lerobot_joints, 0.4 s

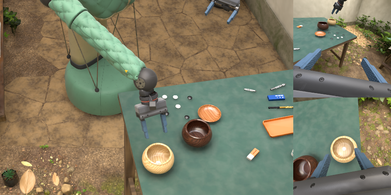R joints -46 135 21 75 107 -43 -138, 968 -655 160, 49 -23 -84, -42 -91 0, 66. L joints 47 34 -27 113 -82 68 -30, 739 67 189, 11 -94 -33, -99 -11 -4, 110. Torso joints 469. Camera 1616 -1513 1499, -43 53 -73, 75 66 4
{"right_j1.pos": -45.7, "right_j2.pos": 135.5, "right_j3.pos": 21.5, "right_j4.pos": 74.7, "right_j5.pos": 107.4, "right_j6.pos": -42.7, "right_j7.pos": -138.0, "right_grip.pos": 60, "left_j1.pos": 46.9, "left_j2.pos": 34.4, "left_j3.pos": -27.4, "left_j4.pos": 113.0, "left_j5.pos": -81.7, "left_j6.pos": 68.0, "left_j7.pos": -30.2, "left_grip.pos": 100, "t1.pos": 469.5}

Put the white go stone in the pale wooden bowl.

{"right_j1.pos": -43.0, "right_j2.pos": 135.0, "right_j3.pos": 19.8, "right_j4.pos": 78.5, "right_j5.pos": 103.3, "right_j6.pos": -41.3, "right_j7.pos": -133.7, "right_grip.pos": 60, "left_j1.pos": 46.8, "left_j2.pos": 34.3, "left_j3.pos": -27.5, "left_j4.pos": 112.9, "left_j5.pos": -81.7, "left_j6.pos": 68.0, "left_j7.pos": -30.4, "left_grip.pos": 100, "t1.pos": 471.4}
